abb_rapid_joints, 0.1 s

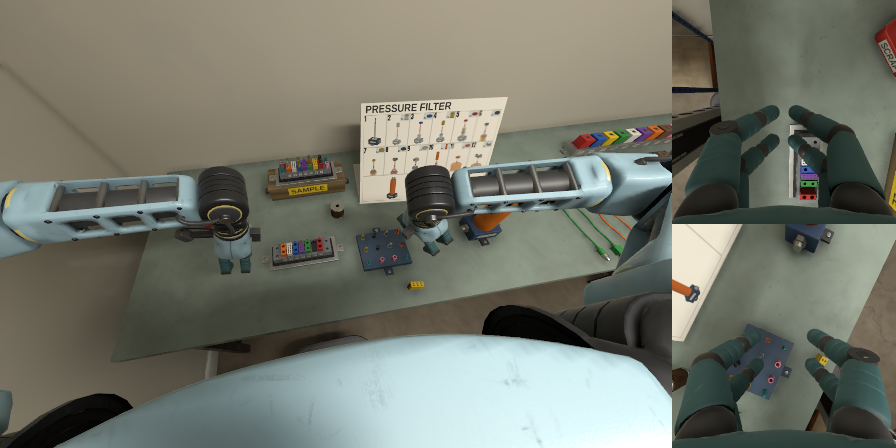R joints 91 66 -108 141 -116 97 53, 341 -270 143, 15 -34 -93, -92 -39 0, 47, tips 19 -32 131, 19 32 131, -19 32 131, -19 -32 131. L joints 93 43 -106 125 -99 92 82, 359 166 141, 1 25 -97, 100 -3 0, 9, tips 19 12 131, 19 -12 131, -19 -13 131, -19 12 131. Torso joints 792. Base. Head -11 58. Camera 121 -13 617, 52 -10 -85, -19 -98 0
T_ROB_R: MoveAbsJ [90.6,65.9,-107.7,140.5,-116.4,96.6,53.2], vmax, fine, tool0;
T_ROB_R: g_MoveTo 47.4;
T_ROB_R: Set_thumb [18.6,-31.7,131.4];
T_ROB_R: Set_index [18.6,32.0,131.3];
T_ROB_R: Set_middle [-18.6,32.2,130.9];
T_ROB_R: Set_ring [-18.6,-31.7,131.4];
T_ROB_L: MoveAbsJ [93.0,42.7,-105.8,125.2,-98.5,91.7,81.7], vmax, fine, tool0;
T_ROB_L: g_MoveTo 8.6;
T_ROB_L: Set_thumb [18.6,12.4,131.3];
T_ROB_L: Set_index [18.6,-12.5,130.9];
T_ROB_L: Set_middle [-18.6,-12.7,131.3];
T_ROB_L: Set_ring [-18.6,12.4,131.1];
Set_torso [791.9];
Set_base [0.0,0.0,0.0];
Set_head [-10.9,58.2];

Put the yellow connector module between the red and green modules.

T_ROB_R: MoveAbsJ [87.8,62.5,-104.9,137.4,-108.1,102.4,77.6], vmax, fine, tool0;
T_ROB_R: g_MoveTo 47.3;
T_ROB_R: Set_index [18.6,32.5,131.1];
T_ROB_R: Set_middle [-18.6,32.3,130.8];
T_ROB_R: Set_ring [-18.6,-31.8,131.3];
T_ROB_L: g_MoveTo 8.4;
T_ROB_L: Set_thumb [18.6,11.9,130.7];
T_ROB_L: Set_index [18.6,-12.8,131.0];
T_ROB_L: Set_middle [-18.6,-13.2,131.9];
T_ROB_L: Set_ring [-18.6,12.5,131.5];
Set_base [-0.2,-0.2,0.0];
